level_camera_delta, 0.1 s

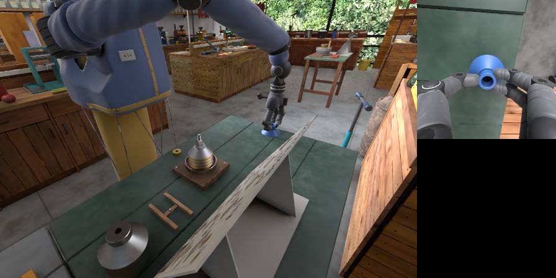R 283 423 785, -1 100 0, 64 0 77, 23, tips 0 -24 158, 15 21 160, -15 22 160. Base. Camera 452, -2 52 86, 100 3 0

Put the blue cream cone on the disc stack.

R500493500500500500485t500505499i500495498m500496499 B500500500
